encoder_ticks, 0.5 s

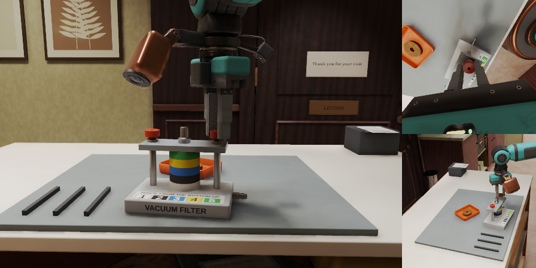R joints 7 4 91 0 85 -100, 693 -76 141, 0 0 -100, -100 -5 0, 25. Base. Camera 219 211 231, 87 -47 -17, -47 -88 0
2126,2091,3079,2050,3021,913,25,0,0,2048

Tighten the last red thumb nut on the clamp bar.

2126,2090,3081,2050,3018,1762,0,0,0,2048
